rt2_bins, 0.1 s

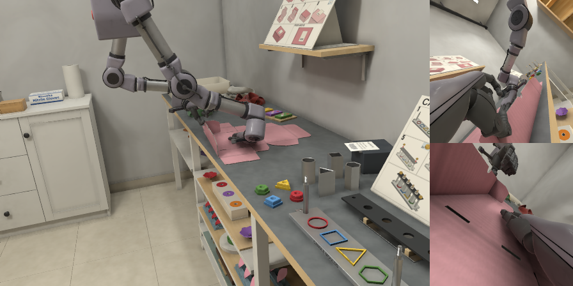R 419 -66 756, 1 34 -94, 1 94 34, 29, tips 56 104 74, 30 143 97, 5 154 102, -20 145 97, -44 119 89. L 298 62 884, 35 -61 -71, -36 62 -70, 18, tips 17 -27 106, 23 -75 110, 5 -44 74, -11 -40 66, -27 -38 59. Base. Camera 49 -1466 1318, 17 93 -33, 98 -21 -8

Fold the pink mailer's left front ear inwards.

0 128 128 128 128 128 128 217 128 128 128 128 128 128 128 128 128 128 128 128 128 128 128 130 139 134 136 132 125 161 128 128 128 128 128 128 128 128 128 128 128 128 128 128 128 128 128 128
